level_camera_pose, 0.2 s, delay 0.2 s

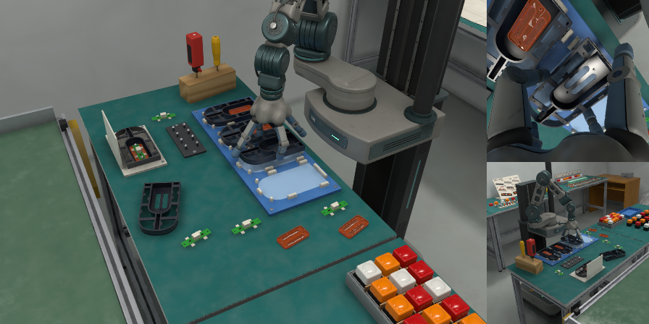R 67 816 1109, 0 100 0, 44 0 -90, 92, tips 0 -55 157, 108 0 151, 0 56 157, -108 0 151. Base. Camera 1675, -1 62 78, 100 1 0
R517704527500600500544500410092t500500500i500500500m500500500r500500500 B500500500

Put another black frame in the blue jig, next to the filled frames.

R517710527500600500544500410077t500515498m500477496
